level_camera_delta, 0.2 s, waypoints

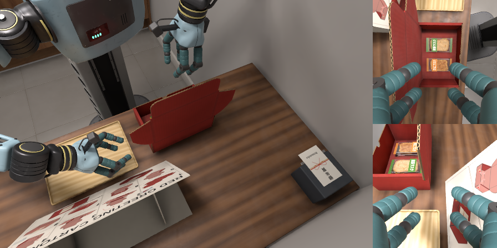R -168 630 268, 67 64 37, 47 2 -88, 40, tips 18 -28 131, 19 28 130, -19 28 131, -19 -27 130. L -6 456 438, -19 98 -9, -47 -1 88, 34, tips 19 25 131, 19 -25 131, -19 -25 132, -19 25 131. Base. Camera 774, 3 87 50, 100 -3 0

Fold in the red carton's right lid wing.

R514502481501501498502t500500500i500501500m500501500r500499500 L474488448498500503500t500500500i500500500m500500500r500500500 B500500500
